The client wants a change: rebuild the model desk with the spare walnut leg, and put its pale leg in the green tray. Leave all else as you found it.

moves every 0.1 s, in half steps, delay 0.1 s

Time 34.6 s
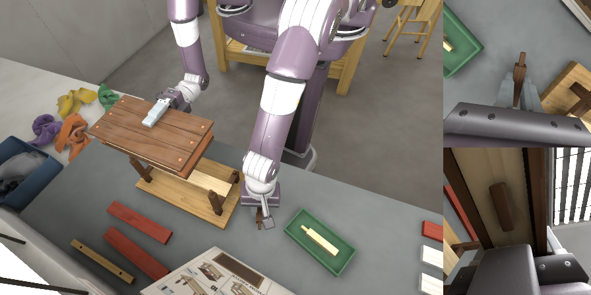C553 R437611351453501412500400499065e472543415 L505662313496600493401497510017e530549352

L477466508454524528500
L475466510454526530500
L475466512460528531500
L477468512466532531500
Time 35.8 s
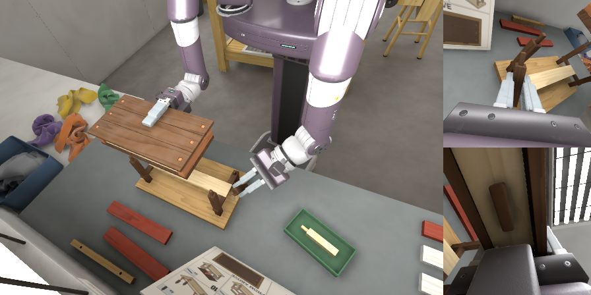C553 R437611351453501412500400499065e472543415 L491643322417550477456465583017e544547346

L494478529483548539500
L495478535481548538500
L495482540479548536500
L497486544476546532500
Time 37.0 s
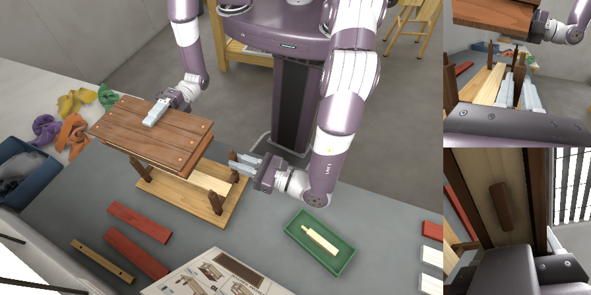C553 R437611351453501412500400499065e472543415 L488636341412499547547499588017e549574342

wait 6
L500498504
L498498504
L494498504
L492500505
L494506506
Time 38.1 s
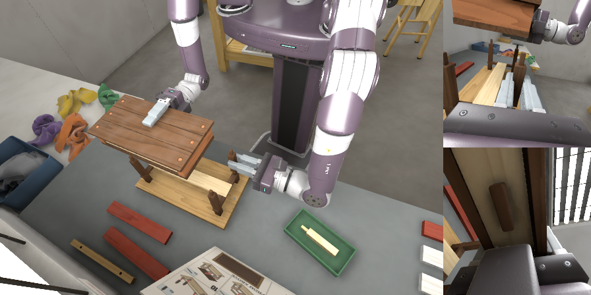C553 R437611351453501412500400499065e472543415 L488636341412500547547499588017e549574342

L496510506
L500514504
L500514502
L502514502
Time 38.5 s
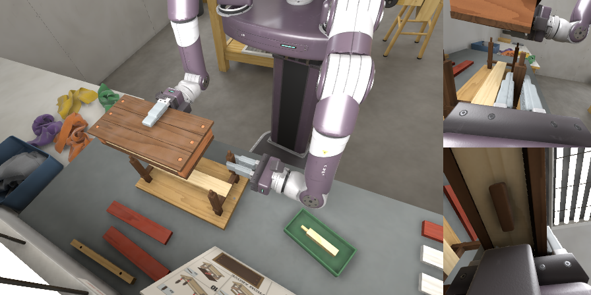C553 R437611351453501412500400499065e472543415 L487638341412499547547499588017e548577343

L500522504
L500524504
L500526504
L500526502
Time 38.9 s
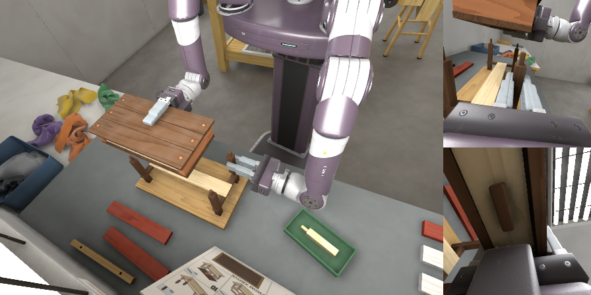C553 R438611351453500412500400499065e472544415 L487638341412497547547500588017e548580343

hold
hold
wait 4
L502520504
L502516504
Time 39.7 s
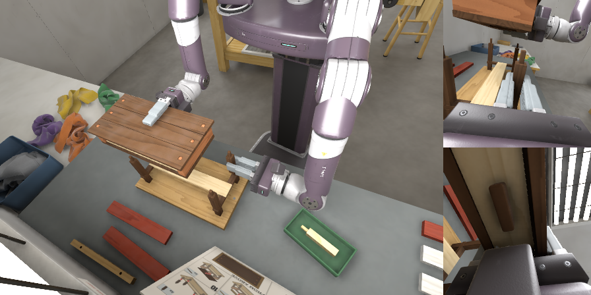C553 R438611351453501412500400499065e472544415 L487639341412497547547500588017e548581343

L502510502
L502504502
L502496502
L504490504
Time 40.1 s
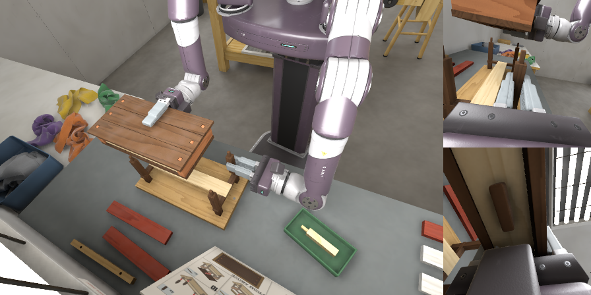C553 R437612351453501412500400499065e472544415 L486639341412498547547499588017e548579343

L504488504
L502490504
L500492504
hold
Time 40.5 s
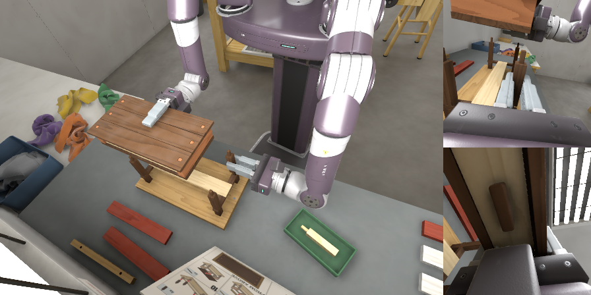C553 R437611351453501412500400499065e472543415 L487638341411500546546499589017e548576342

hold
hold
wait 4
L502498502
L502498502500500502500
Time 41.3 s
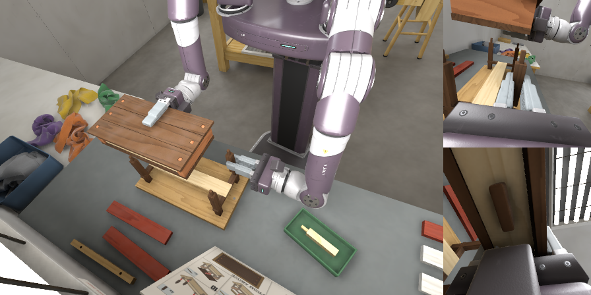C553 R437611351453501412500400499065e472543415 L487637341412500547547499588017e548576342

L504498502
L504500502500500502500
L504504502500500502500
L504508502500500502500
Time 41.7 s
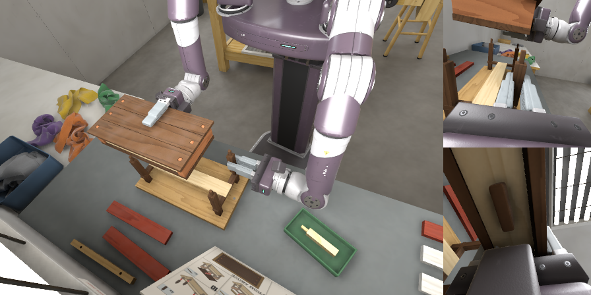C553 R437611351453501412500400499065e472543415 L487638341412498547547500588017e549577342

L502510502
L500512504
L500512504
L500512504
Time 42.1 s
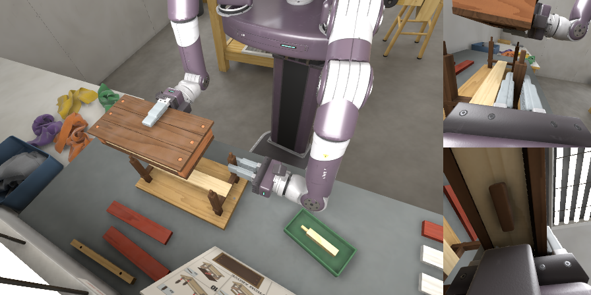C553 R437611351453501412500400499065e472543415 L488640341412497547547500588017e549580343

L500508502
hold
L502502504
hold
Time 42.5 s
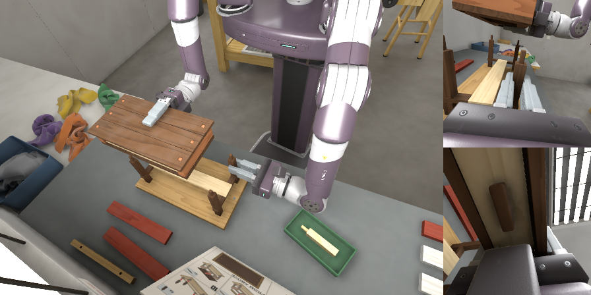C553 R438611351453501412500400499065e472543415 L488642341412497547547500588017e549583343

hold
hold
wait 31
R506496500 L500502504500500498529
R512500495
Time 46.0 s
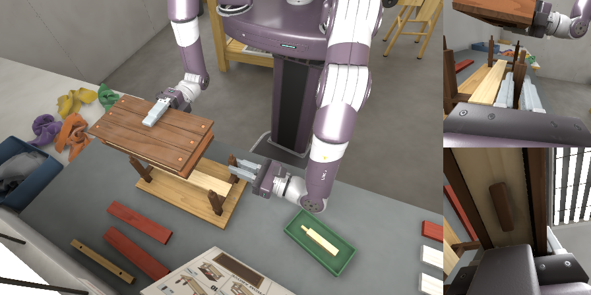C553 R438611351453501412500400499065e472543415 L488642341412497547547500588019e549583343

R523504490
R531506488 L502496502
R539508485
R541510485 L504498502
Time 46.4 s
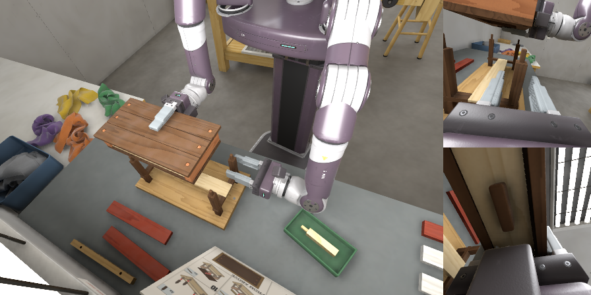C553 R442614348453501412500400499065e475545413 L488642341412497547547499588046e549583343

R539512485 L510498499
R533512487 L518496495
R521512492 L527490488
R512512497 L533482485
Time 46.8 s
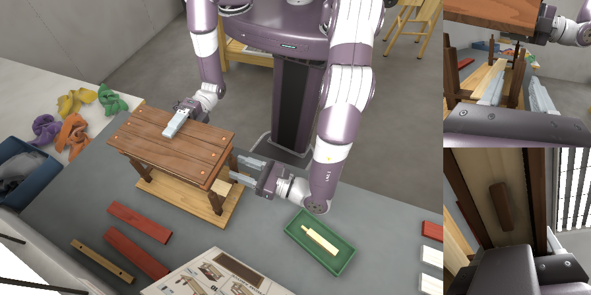C553 R450617344453501412500400499065e482549410 L490642339412497547547499588046e551583343

R504508502 L533468485
R500504504 L531456486498500498500
L529450488
R500496504 L527450490498500498500
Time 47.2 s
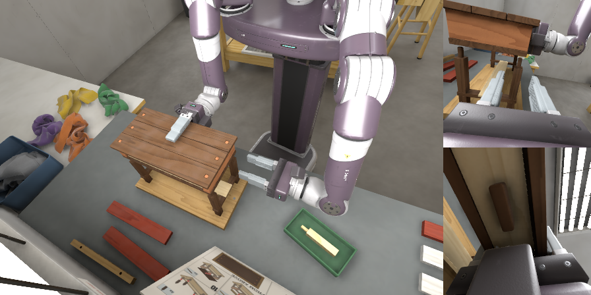C553 R451620343453501412500400499065e483552409 L497635335411499546546500589046e556577340

R500496504498500500500 L519462492
L512476495
L506488500
hold
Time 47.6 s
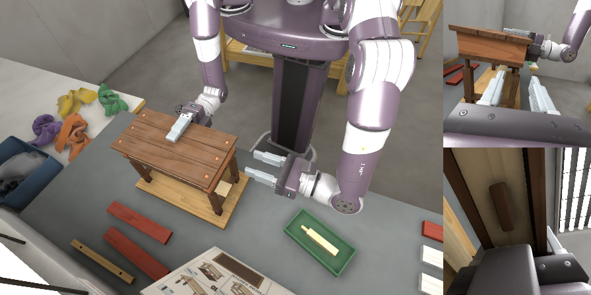C553 R451620344453501412500400499065e482552409 L501628333411499546546500589046e559569339

hold
L500498504500500498500
hold
hold
hold
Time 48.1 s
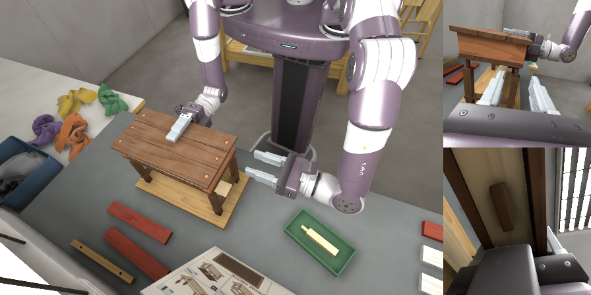C553 R451620344453501412500400499065e482552409 L501628333411500546546499589046e559568339

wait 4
R502498504
R502502504496500502500
R500504504 L500496504
R500504504
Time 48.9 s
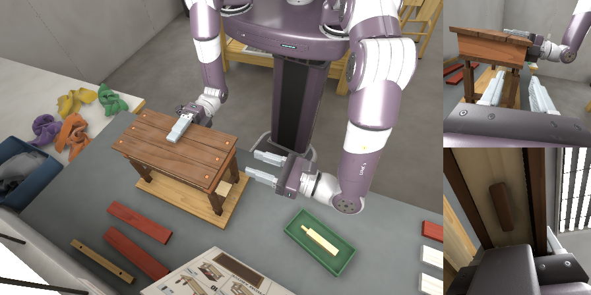C553 R451621344453500412501400500065e483553408 L501628333411500546546499589046e559568339

R500504504
hold
R500496504
hold
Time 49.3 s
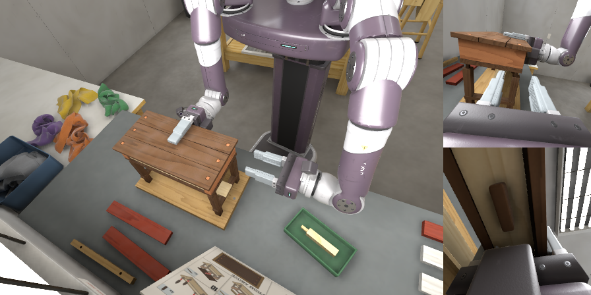C553 R451623344453500412501400500065e483555408 L501628333411500546546499589046e559568339

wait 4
R500496502
R500500502
R500504504
R500506504
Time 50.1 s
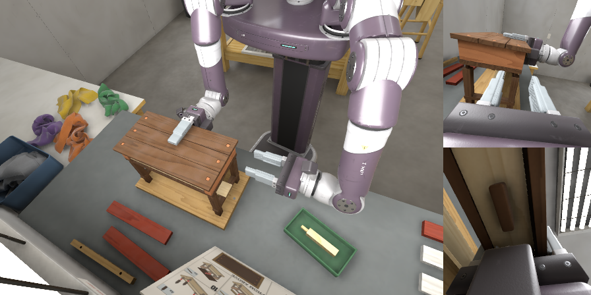C553 R451624344453500412501400500065e483556408 L501628333411500546546499589046e559568339

R500506504
R500506504
R500504504
R500500504
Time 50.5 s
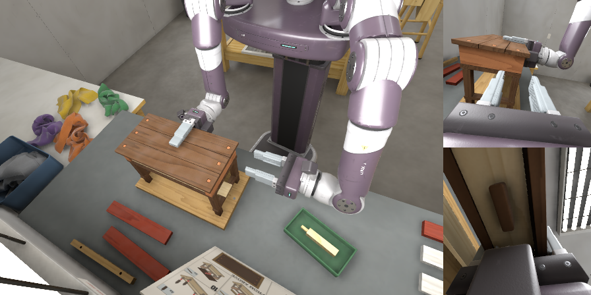C553 R451626344453500412501400500065e482558408 L501628333411500546546499589046e559568339

R500498504
R500498504498500502523
R500496504
R500498504500500500500
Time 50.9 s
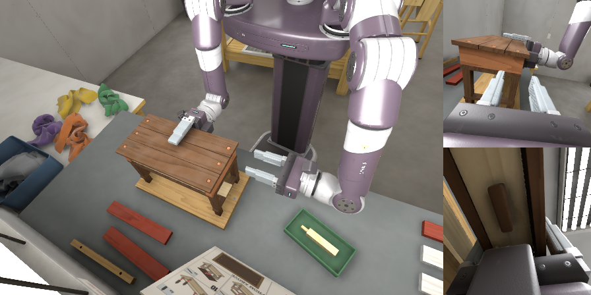C553 R451626344453499412501400501088e482559408 L501628333411500546546499589046e559568339

hold
hold
R503498514
R510498525 L504496502
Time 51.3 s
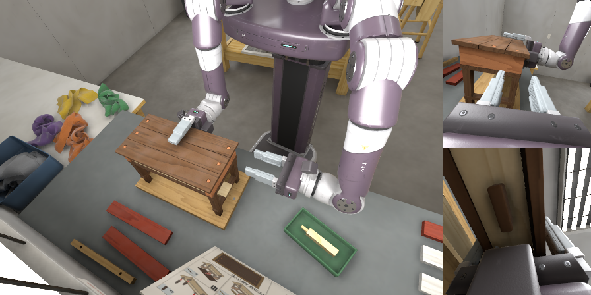C553 R451626344453499412501400501088e482559408 L501628333411500546546499589046e559568339

R521498544 L508492499
R529500560 L512490497
R533500568 L514490495
R534500572 L516490495
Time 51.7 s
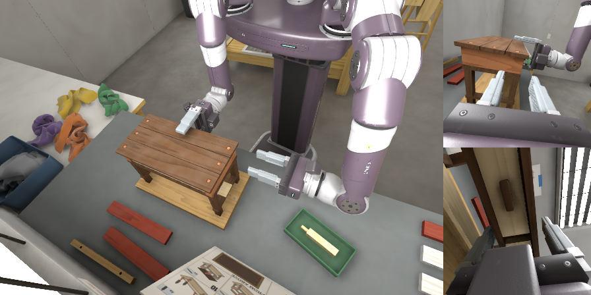C553 R456626354453499411501400500088e485558409 L503627332411500546546499589046e560568339

R533500570 L514490495
R531500566 L512490497
R524498550 L508492497
R515498533 L506494500
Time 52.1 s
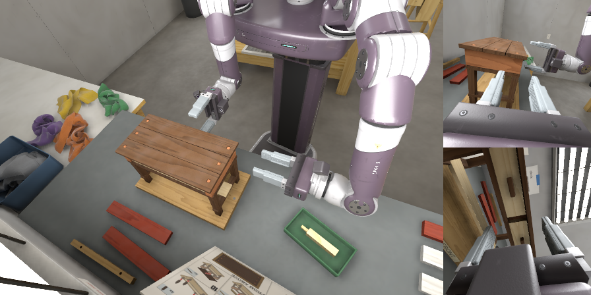C553 R464626368454500411501400500088e490558411 L506626331411500546546499589046e563567338

R505500516
R500500506
hold
R500498504
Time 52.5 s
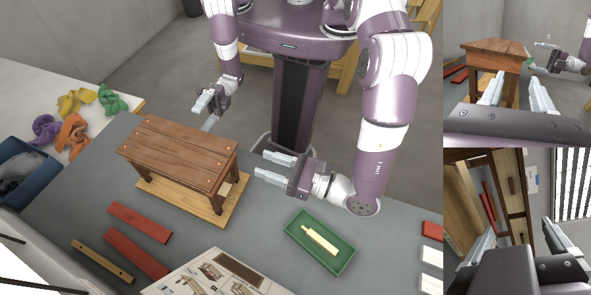C553 R465626370454499411501400501088e491559411 L507625330411500546546499589046e563566338

hold
hold
hold
hold
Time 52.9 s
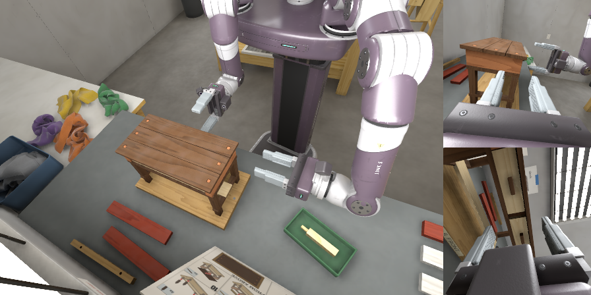C553 R465626370453499411501400501088e491559411 L507625331411500546546499589046e563566338

hold
hold
hold
hold
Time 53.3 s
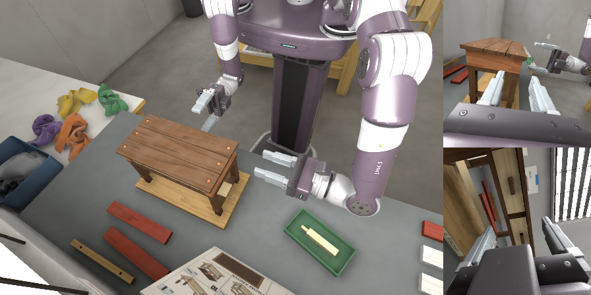C553 R465626370453499411501400501088e491559411 L507625331411500546546499589046e563566338

hold
hold
hold
hold
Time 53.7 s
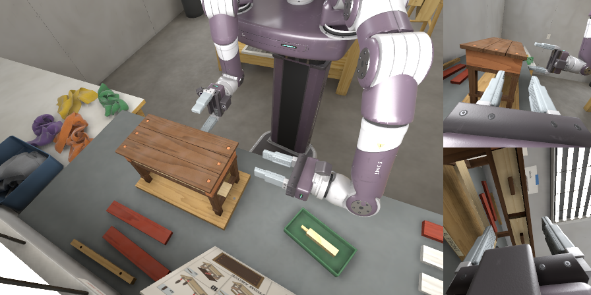C553 R465626370453499411501400501088e491559411 L507625331411500546546499589046e563566338

done
